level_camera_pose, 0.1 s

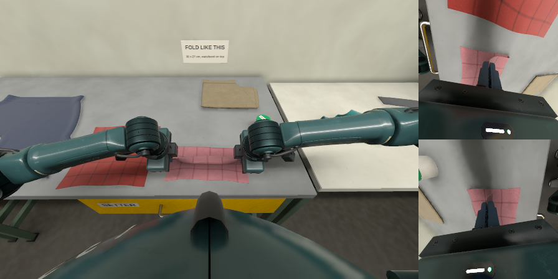R 113 434 304, 0 92 39, 1 39 -92, 3. L -131 429 305, 1 92 39, -2 -39 92, 2. Base. Head 0 48. Camera 1331, 0 74 67, 100 0 0
R528609326500592539501539408003 L467607326501592539498461592002 B500500500 E500500

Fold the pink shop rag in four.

R528613323500590543501543410006 L467611323501591542498458591000
